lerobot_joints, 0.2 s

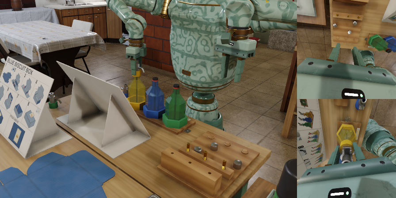R joints 115 25 -117 117 118 -78 173, 399 -87 193, 1 0 -100, -90 -43 -1, 40. L joints 141 81 -123 116 139 -117 73, 391 410 307, 1 -1 -100, 0 -100 1, 39. Torso joints 321. Base. Camera 1096 867 590, -57 -71 -42, -78 63 1
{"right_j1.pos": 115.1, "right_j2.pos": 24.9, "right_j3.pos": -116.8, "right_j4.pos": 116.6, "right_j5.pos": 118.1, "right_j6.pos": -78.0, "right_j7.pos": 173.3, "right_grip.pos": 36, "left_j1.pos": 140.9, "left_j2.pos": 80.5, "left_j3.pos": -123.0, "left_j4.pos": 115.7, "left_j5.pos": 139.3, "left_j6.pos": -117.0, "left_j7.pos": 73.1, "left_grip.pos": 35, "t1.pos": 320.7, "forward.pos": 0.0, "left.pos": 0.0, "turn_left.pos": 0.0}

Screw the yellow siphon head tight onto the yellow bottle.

{"right_j1.pos": 115.0, "right_j2.pos": 24.9, "right_j3.pos": -116.7, "right_j4.pos": 116.6, "right_j5.pos": 118.0, "right_j6.pos": -78.1, "right_j7.pos": 172.9, "right_grip.pos": 73, "left_j1.pos": 140.9, "left_j2.pos": 80.5, "left_j3.pos": -122.9, "left_j4.pos": 115.7, "left_j5.pos": 139.3, "left_j6.pos": -117.0, "left_j7.pos": 73.1, "left_grip.pos": 35, "t1.pos": 320.7, "forward.pos": 0.1, "left.pos": 0.0, "turn_left.pos": 0.0}
